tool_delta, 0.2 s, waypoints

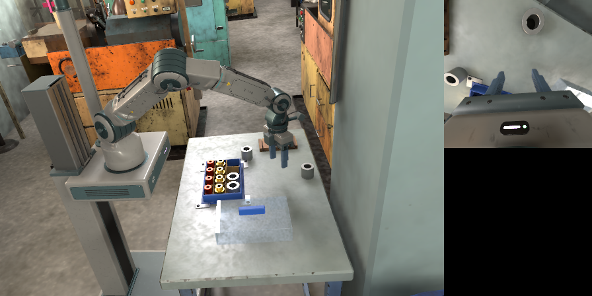R 118 708 1048, -1 100 0, 45 0 -89, 59. Base. Camera 796, -6 52 85, 99 11 0

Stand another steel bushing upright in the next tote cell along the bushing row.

R555522500500501509500 B500500500
